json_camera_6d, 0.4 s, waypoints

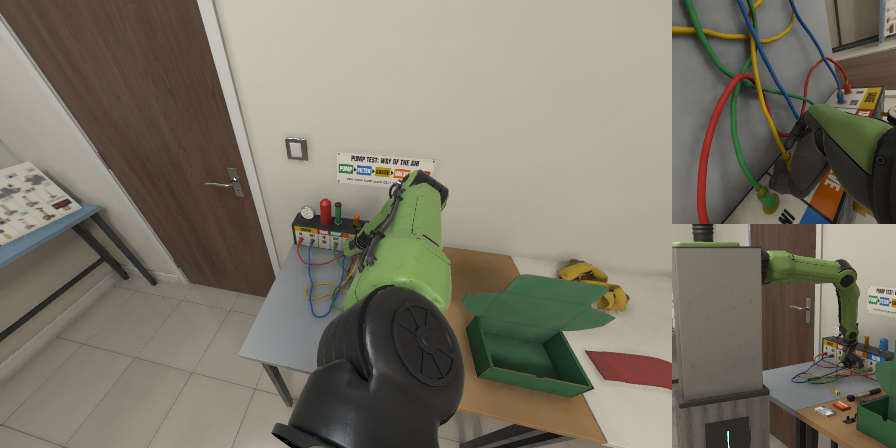R 99 122 934, 41 25 88, -91 22 36, 10, tips 20 28 107, 18 63 107, 6 44 67, -10 41 59. Base. Head -69 40. Camera 733, 0 -77 -64
{"arm": {"position": [0.099, 0.122, 0.934], "rotation": [0.102, 0.944, -0.315, -0.906, 0.219, 0.363], "gripper": 0.010, "thumb": [0.020, 0.028, 0.107], "index": [0.018, 0.063, 0.107], "middle": [0.006, 0.044, 0.067], "ring": [-0.010, 0.041, 0.059]}, "base": [0.000, 0.000, 0.000], "head": [-1.199, 0.700]}

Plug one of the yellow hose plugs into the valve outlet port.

{"arm": {"position": [0.098, 0.125, 0.931], "rotation": [0.099, 0.956, -0.278, -0.887, 0.211, 0.410], "gripper": 0.011, "thumb": [0.018, 0.030, 0.106], "index": [0.017, 0.067, 0.108], "middle": [0.006, 0.043, 0.073], "ring": [-0.010, 0.041, 0.065]}, "base": [0.000, 0.000, 0.001], "head": [-1.198, 0.700]}
